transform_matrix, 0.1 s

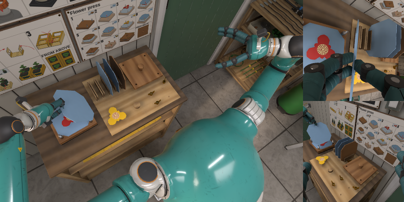R 317 -218 390, 66 67 -34, 74 -65 15, 126, tips 0 -75 146, 12 74 147, -12 74 147. L 474 369 222, 44 -48 -76, 5 -83 56, 0, tips 0 7 144, 12 -6 146, -12 -6 146. Base. Camera 83 292 892, 32 -31 -89, -54 -84 10
right matrix: 0.118 0.740 0.662 0.317 0.352 -0.654 0.669 -0.218 0.928 0.154 -0.338 0.390; gripper: 0.126; thumb: 0.000 -0.075 0.146; index: 0.012 0.074 0.147; middle: -0.012 0.074 0.147
left matrix: 0.897 0.052 0.438 0.474 0.285 -0.827 -0.485 0.369 0.337 0.560 -0.757 0.222; gripper: 0.000; thumb: 0.000 0.007 0.144; index: 0.012 -0.006 0.146; middle: -0.012 -0.006 0.146
base: 0.000 0.000 0.000

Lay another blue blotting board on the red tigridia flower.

right matrix: 0.119 0.740 0.662 0.317 0.353 -0.655 0.669 -0.218 0.928 0.154 -0.339 0.390
left matrix: 0.899 0.040 0.437 0.486 0.332 -0.714 -0.616 0.404 0.287 0.699 -0.655 0.198; thumb: 0.000 -0.015 0.131; index: 0.012 0.013 0.136; middle: -0.012 0.012 0.137
